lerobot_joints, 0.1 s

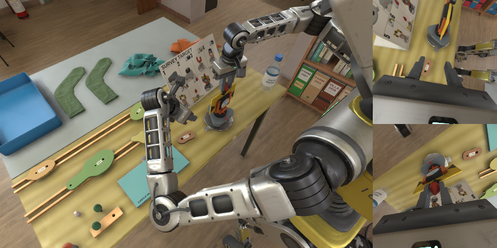R joints 99 13 -95 87 -81 88 -95, 441 0 214, 0 0 -100, 20 98 0, 23. L joints 39 46 -25 104 -91 92 -46, 440 181 185, 5 -61 -79, -100 -9 0, 48. Torso joints 377. Base. Camera 70 479 774, 46 -36 -81, -61 -79 0
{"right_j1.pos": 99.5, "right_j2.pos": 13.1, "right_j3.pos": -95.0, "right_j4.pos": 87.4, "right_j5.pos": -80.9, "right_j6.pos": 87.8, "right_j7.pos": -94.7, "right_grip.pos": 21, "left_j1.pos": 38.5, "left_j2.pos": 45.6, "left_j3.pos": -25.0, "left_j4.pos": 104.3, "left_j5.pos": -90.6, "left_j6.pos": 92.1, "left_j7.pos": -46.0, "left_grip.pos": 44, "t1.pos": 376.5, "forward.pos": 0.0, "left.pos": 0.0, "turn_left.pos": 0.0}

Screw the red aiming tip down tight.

{"right_j1.pos": 99.9, "right_j2.pos": 13.0, "right_j3.pos": -95.7, "right_j4.pos": 87.3, "right_j5.pos": -80.3, "right_j6.pos": 87.4, "right_j7.pos": -75.9, "right_grip.pos": 15, "left_j1.pos": 38.5, "left_j2.pos": 45.6, "left_j3.pos": -25.0, "left_j4.pos": 104.2, "left_j5.pos": -90.6, "left_j6.pos": 92.1, "left_j7.pos": -46.0, "left_grip.pos": 44, "t1.pos": 376.5, "forward.pos": 0.0, "left.pos": 0.0, "turn_left.pos": 0.0}
